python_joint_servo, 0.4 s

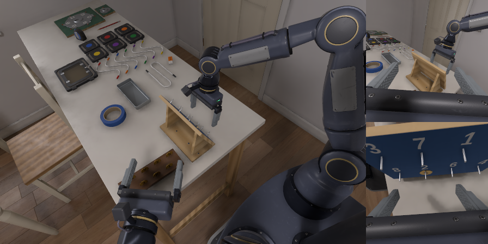R joints -9 34 16 90 -21 62 -56, 481 -54 112, 0 17 -98, 100 0 0, 110. L joints 34 -16 -9 136 73 76 51, 341 220 267, 70 -71 -9, -71 -70 8, 110. Torso joints 474. Camera 86 275 749, 52 -31 -80, -62 -78 -10
right.servo_j([-0.161, 0.599, 0.279, 1.568, -0.360, 1.090, -0.985])
right.gripper.move(0.110)
left.servo_j([0.600, -0.271, -0.165, 2.377, 1.278, 1.325, 0.897])
left.gripper.move(0.110)
torso.move(0.474)

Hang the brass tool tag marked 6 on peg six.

right.servo_j([-0.160, 0.608, 0.276, 1.573, -0.363, 1.078, -0.984])
right.gripper.move(0.070)
